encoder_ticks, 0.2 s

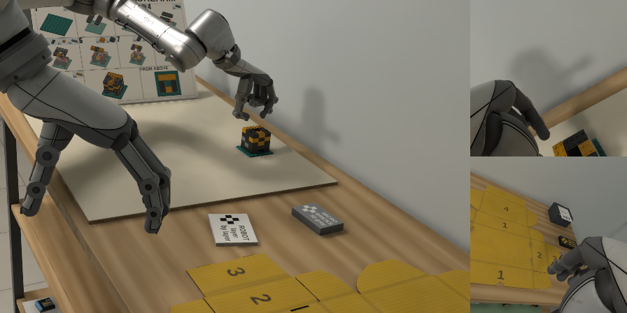R joints 62 110 -49 117 -86 61 -148, 492 -400 280, 0 0 -100, 100 0 0, 104, tips 9 -10 133, 25 112 135, 7 113 135, -11 113 131. L joints 51 78 -63 108 43 -65 89, 681 457 82, 8 -6 -100, -84 -54 -3, 16, tips 16 -28 122, 18 -73 124, 7 -47 80, -11 -44 71. Torso joints 669. Base. Camera 619 -997 598, 2 92 -39, 100 2 8
2748,3300,1494,3384,1068,2738,365,104,9,-10,133,25,112,135,7,113,135,-11,113,131,2625,2934,1335,3272,2539,1307,3061,16,16,-28,122,18,-73,124,7,-47,80,-11,-44,71,669,0,0,2048

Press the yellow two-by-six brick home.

2748,3300,1494,3384,1068,2737,365,104,9,-10,133,25,112,135,7,113,135,-11,113,131,2615,2927,1334,3276,2525,1306,3073,12,16,-29,122,18,-72,124,6,-47,80,-11,-44,72,669,0,0,2048
